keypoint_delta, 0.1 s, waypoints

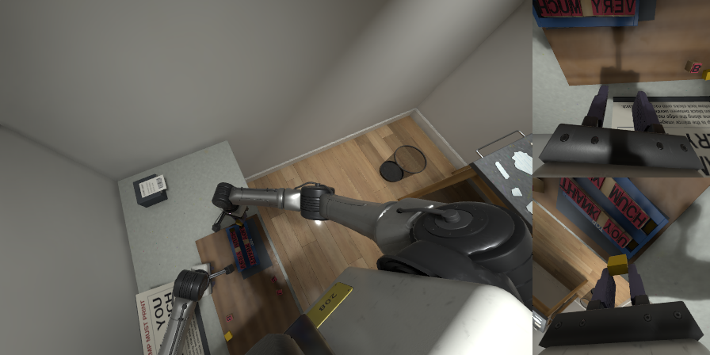R -110 851 150, 24 93 -28, -90 32 30, 23. L -213 815 -75, 2 100 3, 17 3 -99, 40. Base. Head -40 69. Camera 965, 0 93 36, 100 0 0

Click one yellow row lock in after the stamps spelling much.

R530499544473468430516477448 L520476572497503518520493519 B500500500 E502500
